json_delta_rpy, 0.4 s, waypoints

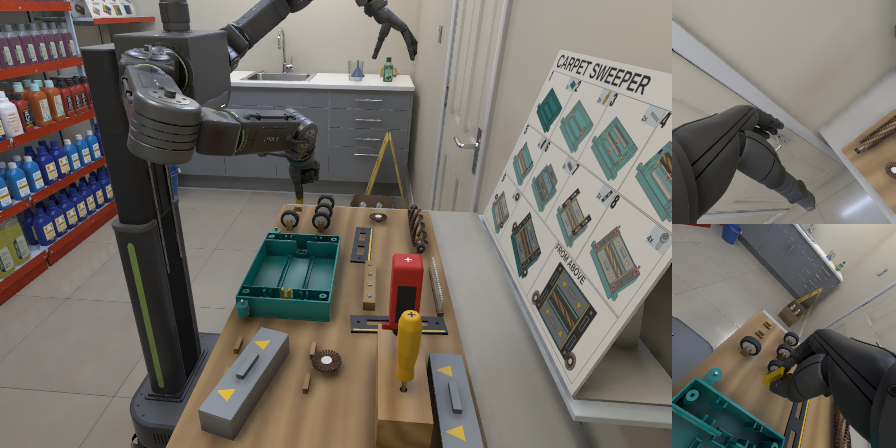R 363 -137 151, 1 0 -100, -1 100 0, 0, tips 13 29 105, 14 47 106, 5 37 54, -9 35 49, -18 34 44. L 572 146 438, 0 0 -100, -100 0 0, 81, tips 13 10 103, 18 -89 104, 3 -90 105, -11 -90 102, -24 -88 86. Base. Camera 537 -1093 548, -8 89 -44, 100 10 1

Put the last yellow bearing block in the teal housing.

{"right": {"position": {"x": 14.2, "y": -61.2, "z": -54.7}, "rotation": {"roll": -0.3, "pitch": 0.2, "yaw": 0.0}, "thumb": {"thumb_x": 1.0, "thumb_y": 8.4, "thumb_z": -2.4}, "index": {"index_x": 0.6, "index_y": -8.2, "index_z": -2.7}, "middle": {"middle_x": 0.0, "middle_y": 0.0, "middle_z": -0.1}, "ring": {"ring_x": -0.2, "ring_y": -0.2, "ring_z": 0.1}, "little": {"little_x": 0.3, "little_y": 0.1, "little_z": 0.1}}, "left": {"position": {"x": -0.1, "y": -0.4, "z": 0.1}, "rotation": {"roll": 0.0, "pitch": -0.1, "yaw": 0.0}}, "base": {"forward": 0.0, "left": -0.1, "turn_left": 0.0}}
